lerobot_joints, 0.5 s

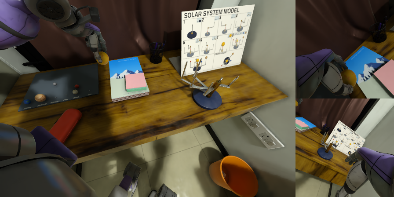R joints 129 111 -83 128 113 -50 -22, 399 -336 201, 21 15 -97, 79 56 26, 96, tips 15 -12 123, 21 106 124, 4 106 125, -13 107 122. L joints 129 95 -80 134 64 -89 71, 418 391 180, 0 0 -100, -83 -55 0, 41, tips 15 -18 124, 24 -74 125, 6 -75 125, -10 -43 56. Torso joints 298. Base. Head 30 55. Camera 182 36 419, 50 29 -82, 50 -87 0
{"right_j1.pos": 128.8, "right_j2.pos": 110.6, "right_j3.pos": -83.2, "right_j4.pos": 128.0, "right_j5.pos": 113.2, "right_j6.pos": -50.0, "right_j7.pos": -22.5, "right_grip.pos": 100, "right_thumb_x.pos": 14.9, "right_thumb_y.pos": -12.0, "right_thumb_z.pos": 123.1, "right_index_x.pos": 21.1, "right_index_y.pos": 105.6, "right_index_z.pos": 124.2, "right_middle_x.pos": 3.9, "right_middle_y.pos": 106.3, "right_middle_z.pos": 125.3, "right_ring_x.pos": -12.5, "right_ring_y.pos": 106.7, "right_ring_z.pos": 121.6, "left_j1.pos": 129.0, "left_j2.pos": 95.2, "left_j3.pos": -80.4, "left_j4.pos": 134.4, "left_j5.pos": 64.5, "left_j6.pos": -88.5, "left_j7.pos": 71.0, "left_grip.pos": 43, "left_thumb_x.pos": 15.4, "left_thumb_y.pos": -17.9, "left_thumb_z.pos": 124.3, "left_index_x.pos": 23.7, "left_index_y.pos": -74.2, "left_index_z.pos": 125.2, "left_middle_x.pos": 5.9, "left_middle_y.pos": -74.6, "left_middle_z.pos": 125.1, "left_ring_x.pos": -9.8, "left_ring_y.pos": -42.9, "left_ring_z.pos": 55.8, "t1.pos": 298.4, "forward.pos": 0.0, "left.pos": 0.0, "turn_left.pos": 0.0, "pan.pos": 30.0, "tilt.pos": 55.0}

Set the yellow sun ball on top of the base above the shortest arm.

{"right_j1.pos": 128.8, "right_j2.pos": 110.6, "right_j3.pos": -83.3, "right_j4.pos": 128.0, "right_j5.pos": 113.3, "right_j6.pos": -49.9, "right_j7.pos": -22.6, "right_grip.pos": 100, "right_thumb_x.pos": 14.9, "right_thumb_y.pos": -12.0, "right_thumb_z.pos": 123.1, "right_index_x.pos": 21.1, "right_index_y.pos": 105.6, "right_index_z.pos": 124.2, "right_middle_x.pos": 3.9, "right_middle_y.pos": 106.3, "right_middle_z.pos": 125.3, "right_ring_x.pos": -12.6, "right_ring_y.pos": 106.7, "right_ring_z.pos": 121.6, "left_j1.pos": 131.4, "left_j2.pos": 66.1, "left_j3.pos": -81.4, "left_j4.pos": 124.7, "left_j5.pos": 62.9, "left_j6.pos": -103.8, "left_j7.pos": 91.2, "left_grip.pos": 28, "left_thumb_x.pos": 16.5, "left_thumb_y.pos": -35.5, "left_thumb_z.pos": 121.3, "left_index_x.pos": 22.7, "left_index_y.pos": -65.1, "left_index_z.pos": 123.5, "left_middle_x.pos": 5.9, "left_middle_y.pos": -65.5, "left_middle_z.pos": 122.2, "left_ring_x.pos": -9.8, "left_ring_y.pos": -42.1, "left_ring_z.pos": 56.3, "t1.pos": 298.7, "forward.pos": 0.0, "left.pos": -0.1, "turn_left.pos": 0.0, "pan.pos": 30.0, "tilt.pos": 55.0}
